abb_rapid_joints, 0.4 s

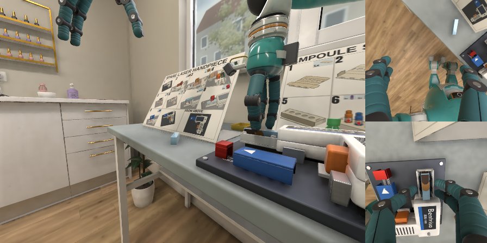R joints 133 66 -77 122 104 -90 125, 440 -109 66, 3 -2 -100, 78 -63 4, 33, tips 0 -26 145, 12 24 147, -12 24 147. L joints 144 81 -60 114 -55 113 -15, 407 205 241, 0 0 -100, 0 -100 0, 126, tips 0 75 145, 12 -74 147, -12 -74 147. Torso joints 229. Base. Camera 175 13 96, 98 14 -12, 14 -99 0
T_ROB_R: MoveAbsJ [133.1,66.3,-76.8,122.4,103.8,-90.1,124.9], vmax, fine, tool0;
T_ROB_R: g_MoveTo 33.1;
T_ROB_R: Set_thumb [0.0,-26.5,145.2];
T_ROB_R: Set_index [11.5,23.8,146.6];
T_ROB_R: Set_middle [-11.5,23.5,147.0];
T_ROB_L: MoveAbsJ [143.6,81.2,-60.4,114.0,-54.6,113.1,-15.0], vmax, fine, tool0;
T_ROB_L: g_MoveTo 126.1;
T_ROB_L: Set_thumb [0.0,75.1,145.4];
T_ROB_L: Set_index [11.5,-74.1,146.5];
T_ROB_L: Set_middle [-11.5,-74.1,146.5];
Set_torso [229.3];
Set_base [0.0,0.0,0.0];

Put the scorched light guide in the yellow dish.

T_ROB_R: MoveAbsJ [132.0,66.0,-77.4,122.7,102.5,-89.4,125.0], vmax, fine, tool0;
T_ROB_R: g_MoveTo 19.0;
T_ROB_R: Set_thumb [0.0,-20.0,145.2];
T_ROB_R: Set_index [11.5,15.9,146.6];
T_ROB_R: Set_middle [-11.5,14.0,146.0];
Set_base [-0.1,0.2,0.0];
